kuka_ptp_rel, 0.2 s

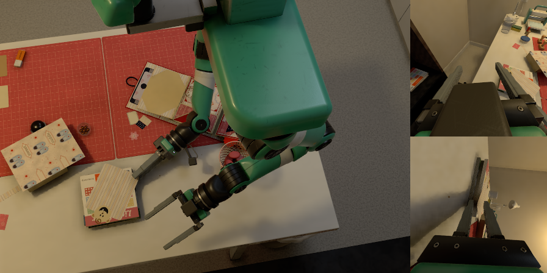R joints -67 -6 59 69 42 39, 275 63 33, 86 44 -26, 23 12 97, 24. L joints 17 -46 137 -1 -28 10, 247 276 195, 85 26 -45, 36 -92 14, 80. Torso joints 313. Base. Camera 248 565 1554, -12 -35 -93, -97 23 4

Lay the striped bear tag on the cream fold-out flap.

R: PTP_REL {A1 0.05, A2 -0.06, A3 0.36, A4 0.28, A5 -0.14, A6 -0.42}
